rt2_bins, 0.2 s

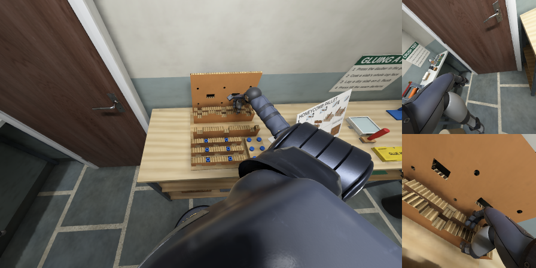R 452 -590 119, 0 0 -100, 83 -56 0, 40, tips 15 19 124, 24 74 125, 6 75 125, -10 41 66, -21 39 60. L 380 420 257, 0 0 -100, -100 0 0, 96, tips 15 12 123, 21 -106 124, 4 -106 125, -13 -107 122, -28 -104 102. Base. Head -38 55. Camera 107 -44 724, 45 -35 -82, -61 -79 0

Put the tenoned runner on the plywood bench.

0 128 128 119 128 128 128 150 128 128 128 128 128 128 128 128 128 128 128 128 128 128 128 128 128 128 128 128 128 0 128 128 128 128 128 128 128 128 128 128 128 128 128 128 128 128 128 128 128 128
